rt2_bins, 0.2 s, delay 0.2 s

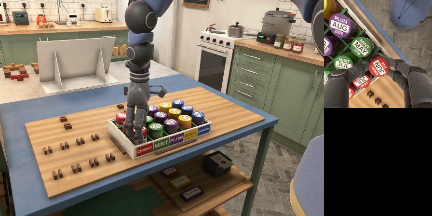R 459 -552 96, 0 0 -100, 23 97 0, 40, tips 0 -31 176, 15 31 178, -15 30 177. Base. Camera 424 172 525, -5 -90 -43, -100 3 5

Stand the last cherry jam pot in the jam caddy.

0 128 128 127 128 128 128 213 128 128 128 128 128 128 128 128 128 128 128 128
